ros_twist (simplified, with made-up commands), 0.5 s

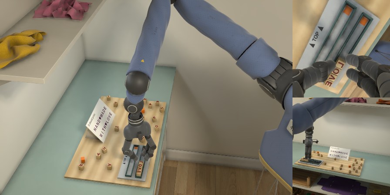R 563 -423 871, -7 6 -100, -99 14 8, 18, tips 0 -22 176, 15 17 177, -15 21 178. Base. Camera 1017 576 1920, -36 -74 -57, -90 43 1

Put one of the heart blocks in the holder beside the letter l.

twist: {linear: {x: -0.057, y: -0.161, z: 0.019}, angular: {x: -0.01, y: -0.02, z: -0.61}}
gripper: {position: 0.022}
thumb: {thumb_x: 0.000, thumb_y: -0.002, thumb_z: 0.002}
index: {index_x: 0.000, index_y: 0.002, index_z: 0.001}
middle: {middle_x: 0.000, middle_y: 0.000, middle_z: 0.000}
cmd_vel: {linear: {x: 0.000, y: 0.000}, angular: {z: 0.000}}
